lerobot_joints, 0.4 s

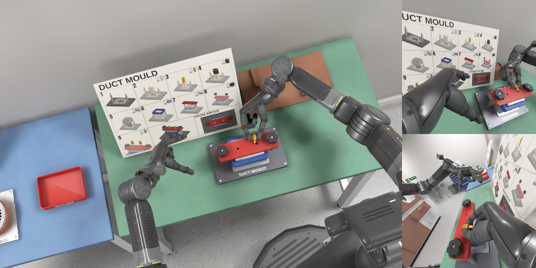R joints 52 16 -41 46 111 -92 -20, 465 -42 110, -78 48 -41, 52 85 1, 2, tips 16 35 124, 16 60 125, 7 43 71, -10 40 63, -21 39 57. L joints 46 44 -41 81 100 -57 8, 531 164 141, -26 -70 -67, -94 34 0, 96, tips 15 11 123, 24 -102 125, 6 -105 125, -10 -40 66, -21 -39 59. Torso joints 364. Base. Camera 27 275 1641, 33 -12 -94, -56 -82 -10
{"right_j1.pos": 52.4, "right_j2.pos": 15.5, "right_j3.pos": -41.3, "right_j4.pos": 46.0, "right_j5.pos": 111.1, "right_j6.pos": -91.7, "right_j7.pos": -20.0, "right_grip.pos": 2, "right_thumb_x.pos": 16.2, "right_thumb_y.pos": 35.3, "right_thumb_z.pos": 123.9, "right_index_x.pos": 15.5, "right_index_y.pos": 60.4, "right_index_z.pos": 124.9, "right_middle_x.pos": 6.6, "right_middle_y.pos": 43.3, "right_middle_z.pos": 71.5, "right_ring_x.pos": -10.1, "right_ring_y.pos": 39.9, "right_ring_z.pos": 62.8, "right_little_x.pos": -20.8, "right_little_y.pos": 38.9, "right_little_z.pos": 56.8, "left_j1.pos": 45.8, "left_j2.pos": 43.5, "left_j3.pos": -41.4, "left_j4.pos": 81.0, "left_j5.pos": 100.3, "left_j6.pos": -57.4, "left_j7.pos": 8.0, "left_grip.pos": 100, "left_thumb_x.pos": 15.0, "left_thumb_y.pos": 10.9, "left_thumb_z.pos": 123.4, "left_index_x.pos": 23.8, "left_index_y.pos": -102.4, "left_index_z.pos": 125.4, "left_middle_x.pos": 6.0, "left_middle_y.pos": -105.2, "left_middle_z.pos": 125.1, "left_ring_x.pos": -9.8, "left_ring_y.pos": -40.1, "left_ring_z.pos": 66.0, "left_little_x.pos": -20.9, "left_little_y.pos": -38.9, "left_little_z.pos": 59.5, "t1.pos": 363.8, "forward.pos": 0.0, "left.pos": 0.0, "turn_left.pos": 0.0}

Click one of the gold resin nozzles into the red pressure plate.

{"right_j1.pos": 52.6, "right_j2.pos": 16.6, "right_j3.pos": -40.8, "right_j4.pos": 49.5, "right_j5.pos": 111.2, "right_j6.pos": -91.6, "right_j7.pos": -16.9, "right_grip.pos": 0, "right_thumb_x.pos": 15.7, "right_thumb_y.pos": 42.9, "right_thumb_z.pos": 122.1, "right_index_x.pos": 16.5, "right_index_y.pos": 53.9, "right_index_z.pos": 123.2, "right_middle_x.pos": 6.7, "right_middle_y.pos": 43.5, "right_middle_z.pos": 66.5, "right_ring_x.pos": -10.0, "right_ring_y.pos": 41.0, "right_ring_z.pos": 58.0, "right_little_x.pos": -20.8, "right_little_y.pos": 39.6, "right_little_z.pos": 53.1, "left_j1.pos": 45.8, "left_j2.pos": 43.6, "left_j3.pos": -41.4, "left_j4.pos": 81.1, "left_j5.pos": 100.3, "left_j6.pos": -57.3, "left_j7.pos": 8.1, "left_grip.pos": 99, "left_thumb_x.pos": 15.0, "left_thumb_y.pos": 10.5, "left_thumb_z.pos": 124.1, "left_index_x.pos": 23.2, "left_index_y.pos": -103.8, "left_index_z.pos": 124.6, "left_middle_x.pos": 6.0, "left_middle_y.pos": -105.3, "left_middle_z.pos": 125.1, "left_ring_x.pos": -9.8, "left_ring_y.pos": -40.1, "left_ring_z.pos": 65.6, "left_little_x.pos": -20.6, "left_little_y.pos": -38.9, "left_little_z.pos": 59.5, "t1.pos": 363.8, "forward.pos": 0.0, "left.pos": 0.2, "turn_left.pos": 0.0}
